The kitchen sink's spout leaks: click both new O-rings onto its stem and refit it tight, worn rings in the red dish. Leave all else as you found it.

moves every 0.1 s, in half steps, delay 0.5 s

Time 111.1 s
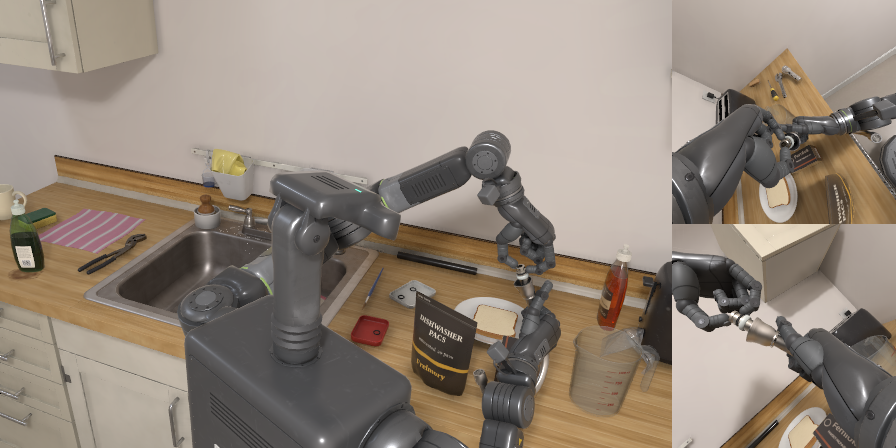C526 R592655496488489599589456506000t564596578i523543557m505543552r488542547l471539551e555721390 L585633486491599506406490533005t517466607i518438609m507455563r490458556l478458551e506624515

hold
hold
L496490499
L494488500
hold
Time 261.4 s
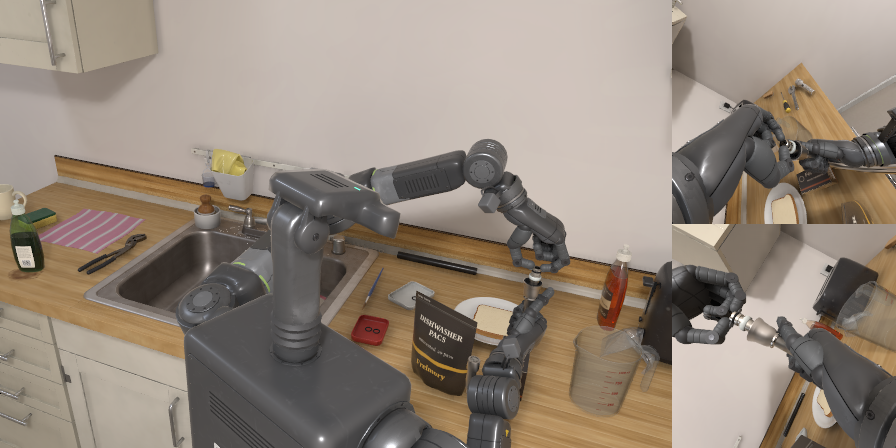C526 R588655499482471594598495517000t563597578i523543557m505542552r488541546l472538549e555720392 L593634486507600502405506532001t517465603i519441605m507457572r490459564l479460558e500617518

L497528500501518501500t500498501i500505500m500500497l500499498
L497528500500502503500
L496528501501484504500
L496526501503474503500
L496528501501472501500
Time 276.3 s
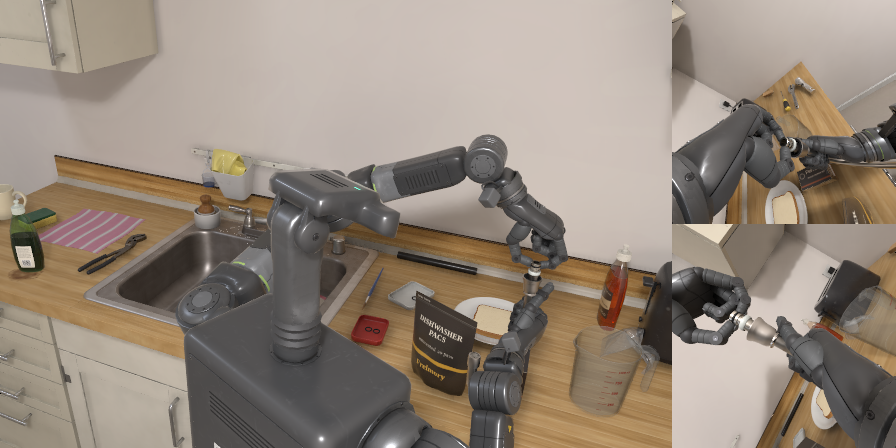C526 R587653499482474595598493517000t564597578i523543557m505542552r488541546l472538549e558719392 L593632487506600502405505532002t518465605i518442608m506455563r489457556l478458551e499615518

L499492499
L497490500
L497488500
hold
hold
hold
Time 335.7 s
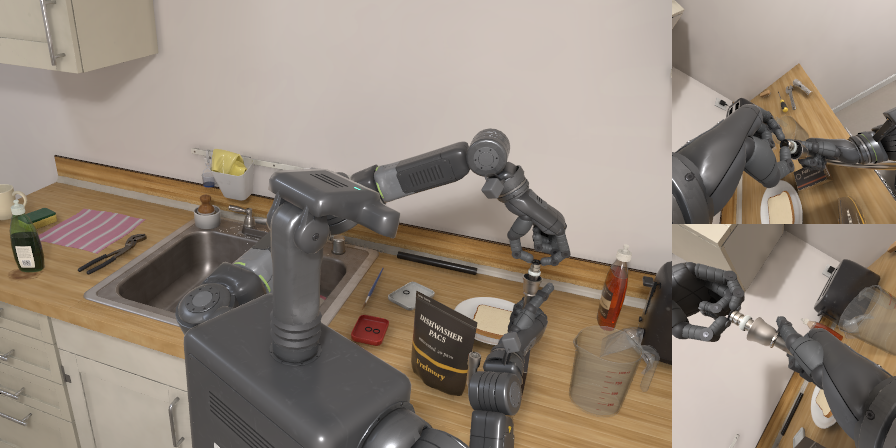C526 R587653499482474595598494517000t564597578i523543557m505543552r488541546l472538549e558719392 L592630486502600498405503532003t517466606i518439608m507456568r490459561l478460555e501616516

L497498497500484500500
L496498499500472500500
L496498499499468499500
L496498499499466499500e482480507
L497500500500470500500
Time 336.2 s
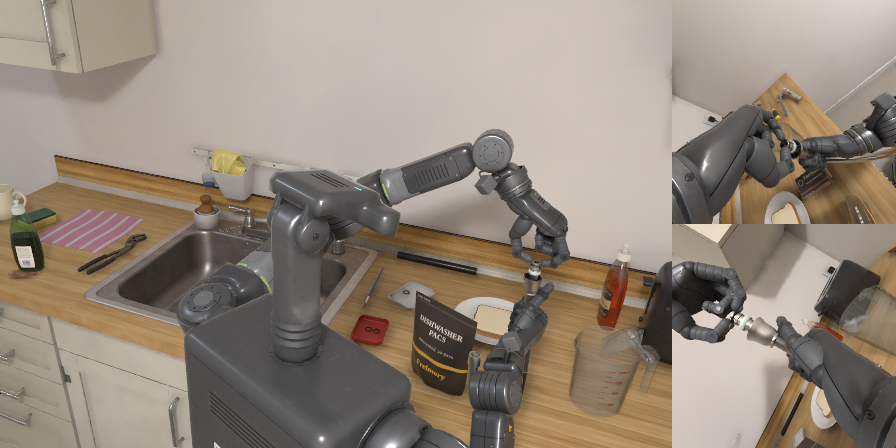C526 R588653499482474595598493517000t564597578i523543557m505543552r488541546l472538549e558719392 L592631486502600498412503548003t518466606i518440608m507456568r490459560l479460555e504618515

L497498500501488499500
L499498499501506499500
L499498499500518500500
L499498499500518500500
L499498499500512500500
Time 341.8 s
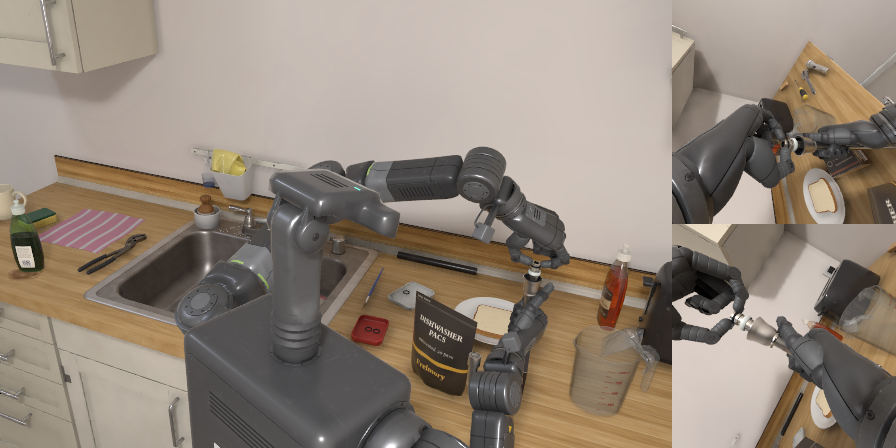C526 R587653499482474595598494517000t564597578i523543557m505543552r488541546l472538549e558719392 L593631487517592536406504533004t518467606i518439608m507456567r490458559l479460554e498610516

L497498500476500507500
L497498500476500507500
L497500500477500508500
L499498501482500507500
L497498500486500505500
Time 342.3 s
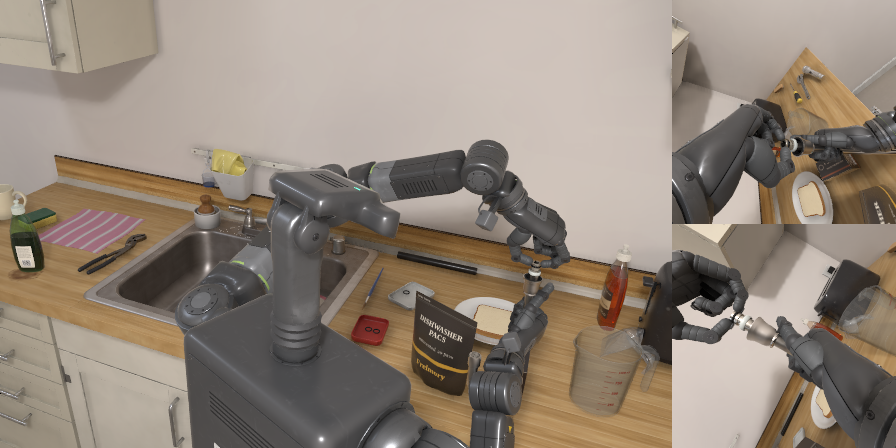C526 R588653499482474595598494517000t564597578i523543557m505543552r488541546l472538549e558719392 L593631487512596526406503533004t518467606i518439608m507456567r490458560l479460554e499612516

L499498499491500503500
L499498499494500503500
hold
hold
L497500497501514499500
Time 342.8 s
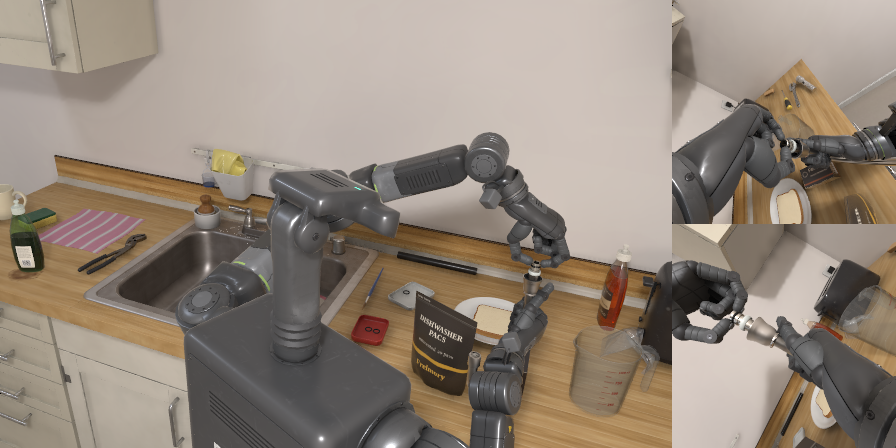C526 R587653499482474595598494517000t564597578i523543557m505543552r488541546l472538549e558719392 L592631487506600506405503532004t518466606i518439608m507456568r490458560l479460554e500615517

L497502500501526499500t500497499i501504498
L497504500500532500500m500500499r500500499
L497504500500532500500t500496499i501505498m500500498l500499499
L499504499500528500500t500495499m500500497r500499498l500499498
L499504499500520500500i501506497m500500497r500499498
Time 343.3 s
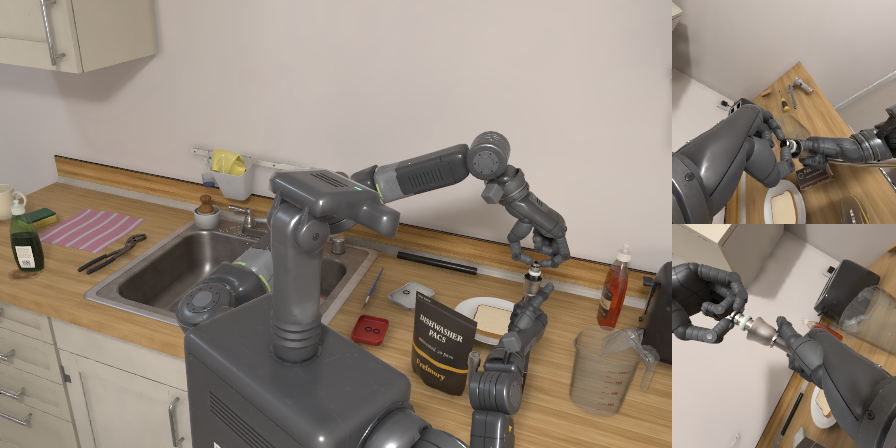C526 R588653499482474595598494517000t564597578i523543557m505543552r488541546l472538549e558719392 L592631486504600501406503533004t518466606i518439608m507456568r490458560l479460554e501616517

L497504500500498500500t500494498i501507497r500499498l500499498
L496502499500474500500i501507496m500499498r500499498
L494502500500462500500t500493497i501508496e479482512
L496502501500456500500
L496504501500456500500t501493498
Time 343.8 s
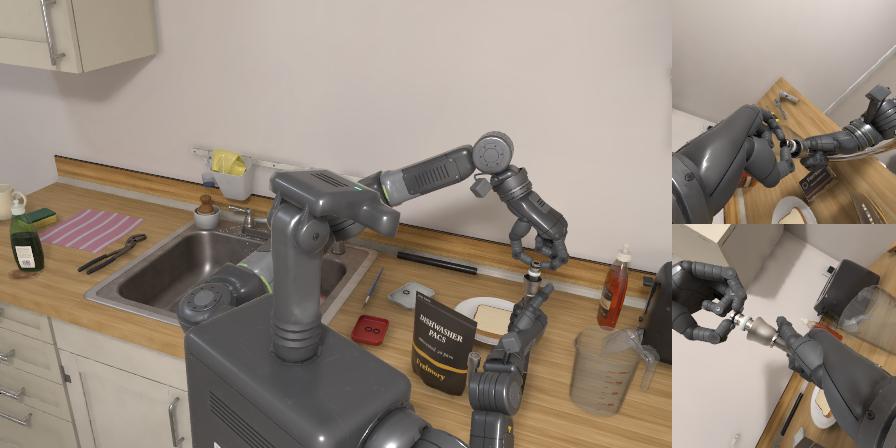C526 R588653499482474595598494517000t564597578i523543557m505543552r488541546l472538549e558719391 L593632486504600500417504556004t518466606i518439608m507456565r490458559l478459553e504619515

L497504500500456500500
L497504500500462500500
L497504500500474500500
L499504501500498500500
L499504501501518501500
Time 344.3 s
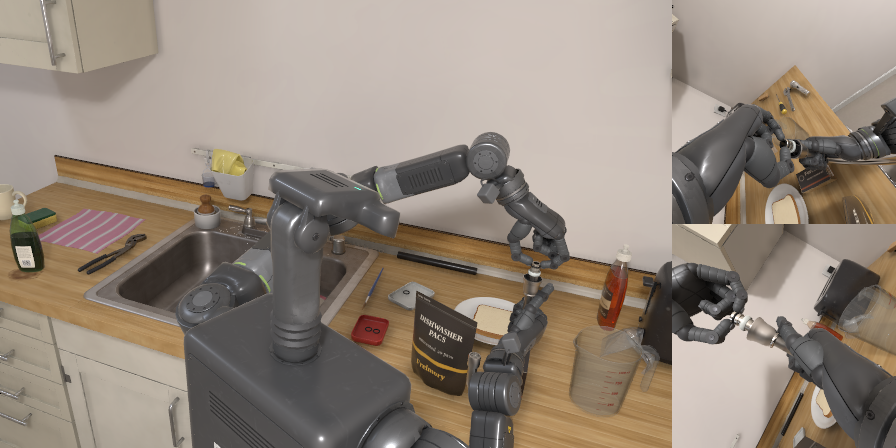C526 R587653499482473595598494517000t564597578i523543557m505543552r488541546l472538549e558719391 L592632486504600501406504534004t517466606i518439608m507455563r490457556l478458551e501616517

L499504501501528501500
L497504500500528500500
L496504499500518500500
hold
hold
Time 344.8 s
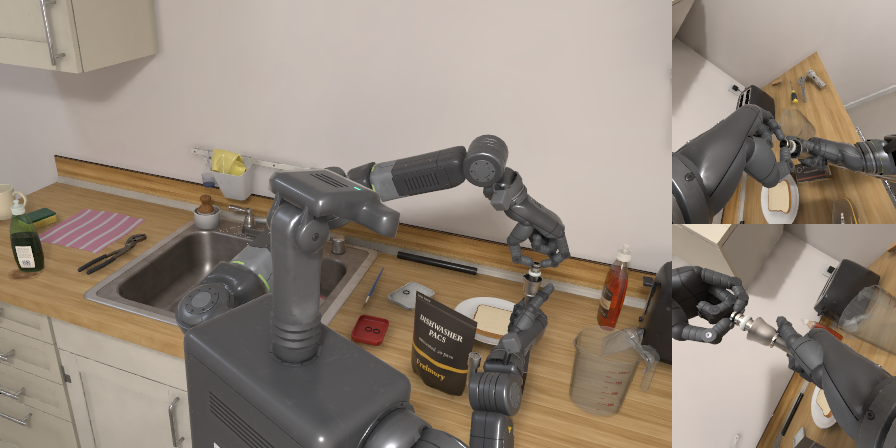C526 R588653499482473595598494517000t564597578i523543557m505543552r488541546l472538549e558719392 L592632486504600501401504517004t517466606i518439608m507455563r490457556l478458551e499613517

hold
L500506500500514500500t501492497i502509495
L500506500500528500500t502488495i503512493
L499508501500532500500i503513493
L497508500501532501500
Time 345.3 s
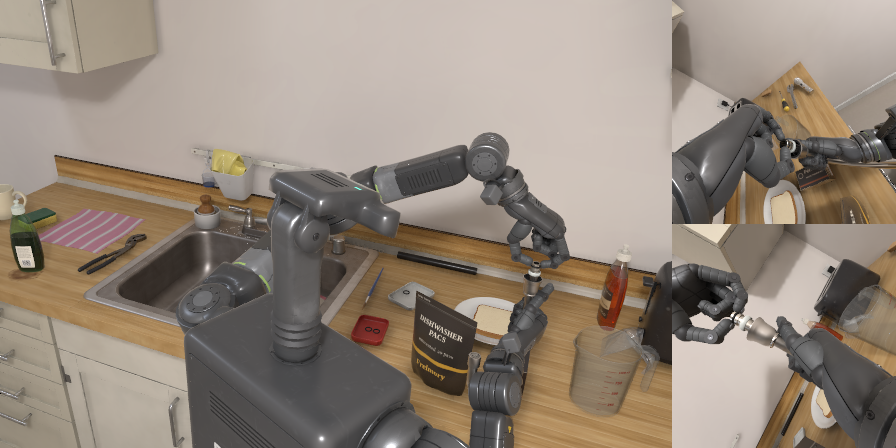C526 R587653499482473595598494517000t564597578i523543557m505543552r488541546l472538549e558719392 L592632486504600501405503532004t517466606i518439608m507455563r490457556l478458551e501616517

L497508497501528501500
L497508497500520500500
L497508500500498500500e496500504
L497506500500474500500e483490511
L496506501501460501500
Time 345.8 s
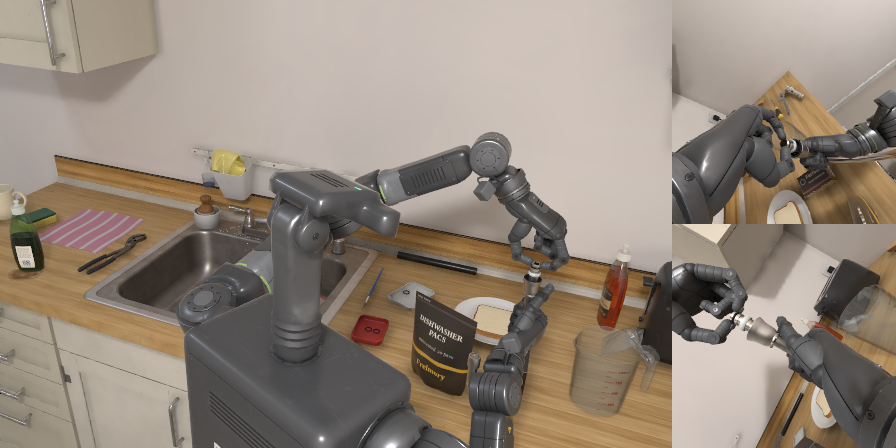C526 R588653499482473595598494517000t564597578i523543557m505543552r488541546l472538549e558719391 L593632487504600500413504548004t518466606i521439608m507455563r490457556l478458551e503618516

L496506501501458501500
L497506500500456500500
L497508500500456500500
L497508500500462500500
L497508500500474500500
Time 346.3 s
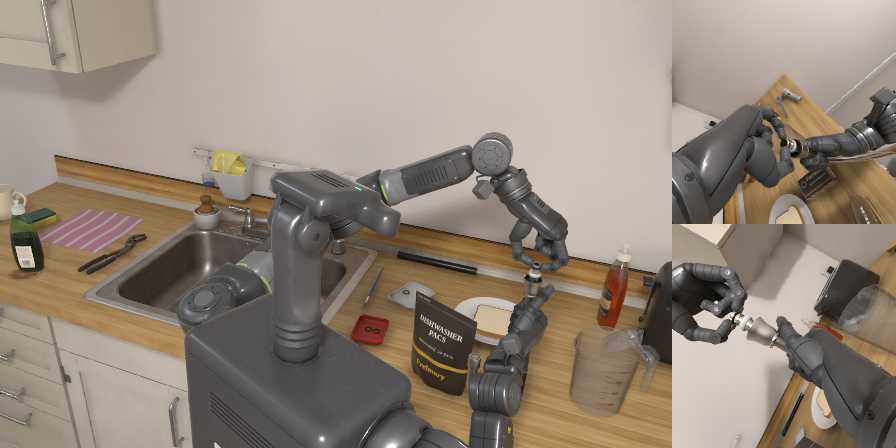C526 R588653499482473594598494517000t564597578i523543557m505543552r488541546l472538549e557719392 L593632486504600500412504548004t517466606i521439608m507455563r490457556l478458551e503618516

L497508500500498500500
L497508500501518501500t504488495
L499508501501528501500
L497508500501528501500
L497508497500518500500
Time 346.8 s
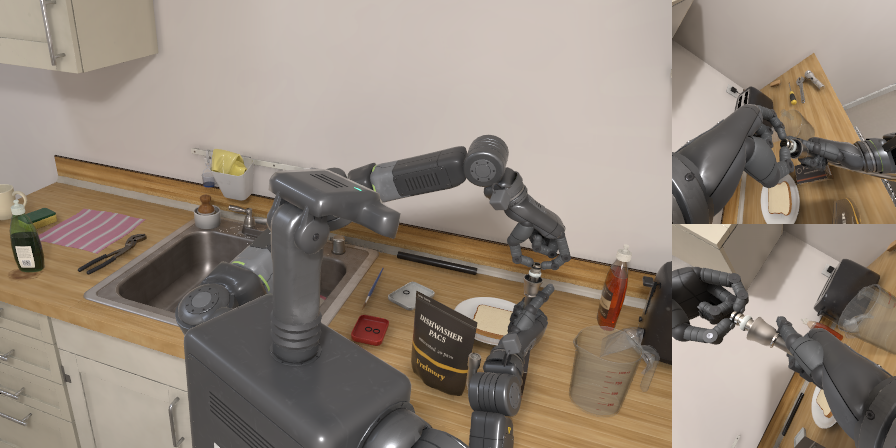C526 R588653498482473594598494517000t564597578i523543557m505543552r488541546l472538549e557719392 L592632486504600501401504517004t517466606i521439608m507455563r490457556l478458551e499614517

hold
hold
L497508500
L497508500501502501500t502486494i500515491
L497510500501514501500t502485493
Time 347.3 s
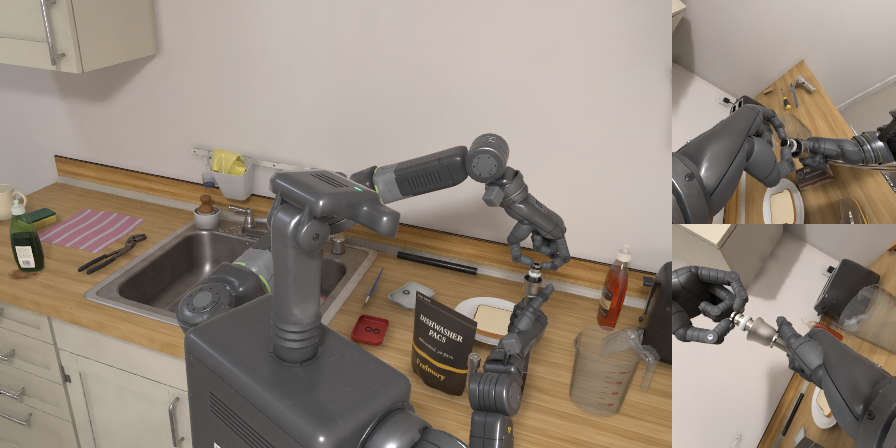C526 R588653499482473594598494517000t564597578i523543557m505543552r488541546l472538549e557719392 L593632487504600501405504530004t519466606i521439608m507455563r490457556l478458551e500616517

L499510501501526501500t503485493e509510497
L499512501501532501500
L499512501501532501500
L497512500500528500500t501485494
L497512500500520500500t500487495i503513493
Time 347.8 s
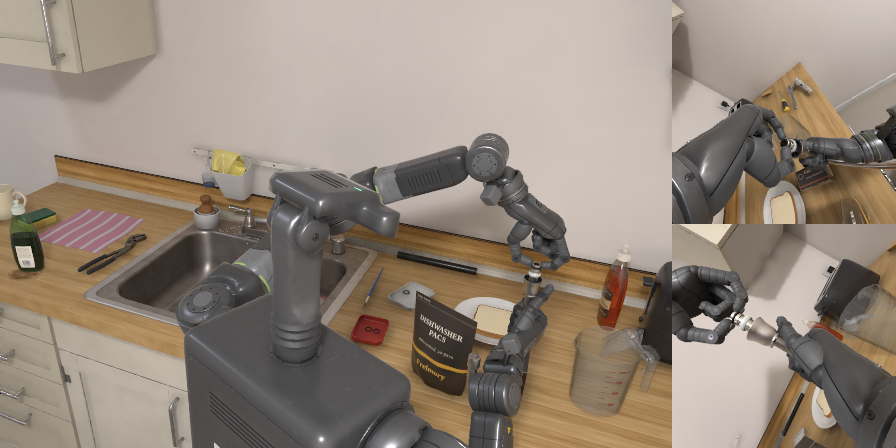C526 R587653498482473594598494517000t564597578i523543557m505543552r488541546l472538549e557719392 L592632486504600501406504533004t519466606i519439608m507455563r490457556l478458551e501617517

L497512500501498501500t499490497i502511495
L499512501501474501500t499494499i501508496m500501502r500501501l501501501
L496512501501460501500t498497500i499505498m500501503r500501502l501501502
L496512501500456500500m500501504r500501503l501501503
L497512503500456500500t500497500m500500504r500501503e479482510
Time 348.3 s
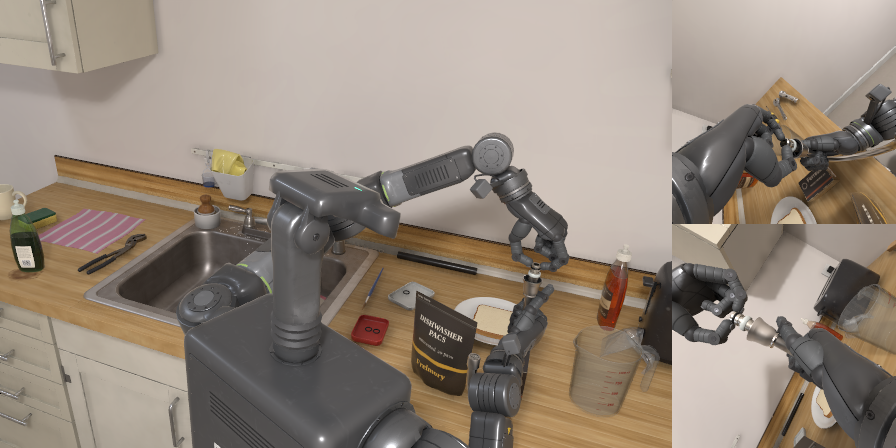C526 R588654499482473594598494517000t564597578i523543557m505543552r488541546l472538549e557719392 L593632486505600499418504556003t521466606i518439607m507455563r490457556l478458551e504619516

L497512503501458501500m500500503r500501503l500501502
L497512503501464501500l500501502
L499512501500472500500m500500501
L499512501500496500500r500500501
L497512503501518501500
